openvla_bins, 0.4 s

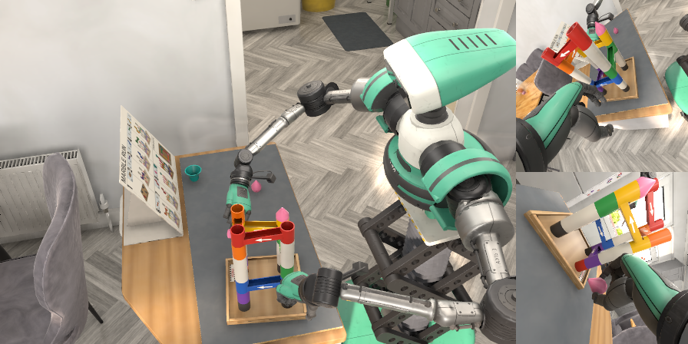R -72 177 1532, -35 91 21, 26 31 -91, 17, tips 15 25 124, 15 70 126, 6 45 65, -10 42 57, -21 41 52. L 101 312 1188, 3 77 64, 51 54 -67, 46, tips 15 -16 124, 24 -77 125, 7 -77 125, -10 -40 66, -22 -39 60. Base. Camera 1942, -4 -76 -64

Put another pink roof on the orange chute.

126 105 114 145 178 108 7 128 128 128 128 128 128 128 128 129 128 128 128 128 128 129 128 128 128 128 128 128 124 128 128 128 128 128 128 128 128 128 128 128 128 128 128 128 128 128 128
